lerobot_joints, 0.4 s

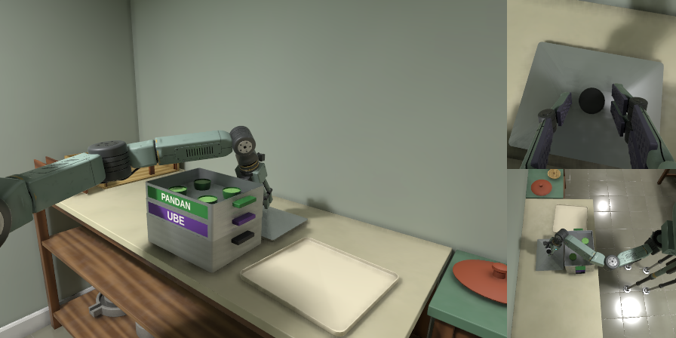R joints -37 93 85 63 110 77 -49, 978 103 82, 44 16 -88, 36 -93 0, 56. Torso joints 620. Base. Camera 265 -701 485, 63 73 -27, 76 -64 2
{"j1.pos": -37.2, "j2.pos": 93.2, "j3.pos": 85.0, "j4.pos": 63.2, "j5.pos": 109.8, "j6.pos": 76.8, "j7.pos": -48.5, "grip.pos": 47, "t1.pos": 619.6, "forward.pos": 0.0, "left.pos": 0.0, "turn_left.pos": 0.0}

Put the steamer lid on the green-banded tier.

{"j1.pos": -37.2, "j2.pos": 92.4, "j3.pos": 84.5, "j4.pos": 63.3, "j5.pos": 110.7, "j6.pos": 76.9, "j7.pos": -48.5, "grip.pos": 13, "t1.pos": 620.7, "forward.pos": 0.0, "left.pos": -0.2, "turn_left.pos": 0.0}
